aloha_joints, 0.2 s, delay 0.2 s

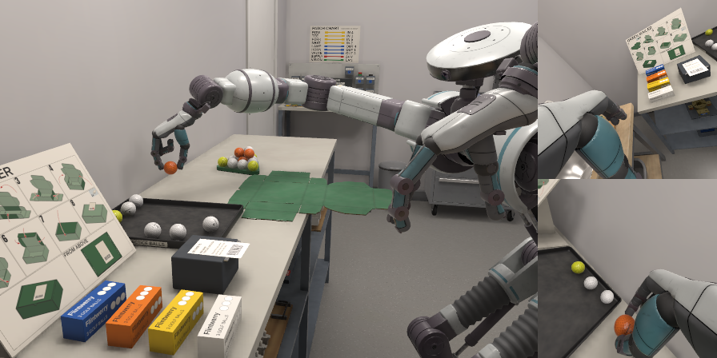R joints 142 55 -102 84 78 -61 36, 913 -395 129, 1 0 -100, 100 -5 1, 22, tips 21 27 153, 23 85 155, 9 55 78. L joints 35 80 46 121 87 -101 24, 517 521 277, 0 0 -100, -100 0 0, 119, tips 21 14 152, 30 -130 154, 6 -130 154. Torso joints 290. Base. Camera 862 1070 494, -17 -95 -28, -98 18 1
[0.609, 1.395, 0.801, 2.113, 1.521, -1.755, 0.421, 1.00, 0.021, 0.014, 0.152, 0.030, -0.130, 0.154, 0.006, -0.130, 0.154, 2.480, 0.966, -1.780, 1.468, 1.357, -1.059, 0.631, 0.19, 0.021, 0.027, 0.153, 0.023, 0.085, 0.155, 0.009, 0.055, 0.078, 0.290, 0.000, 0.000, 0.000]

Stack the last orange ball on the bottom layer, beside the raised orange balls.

[0.609, 1.398, 0.801, 2.113, 1.522, -1.756, 0.421, 1.00, 0.021, 0.014, 0.152, 0.030, -0.130, 0.154, 0.006, -0.130, 0.154, 2.531, 1.142, -1.798, 1.580, 1.314, -1.124, 0.688, 0.06, 0.022, 0.039, 0.151, 0.024, 0.075, 0.153, 0.009, 0.055, 0.078, 0.289, 0.000, 0.000, 0.000]
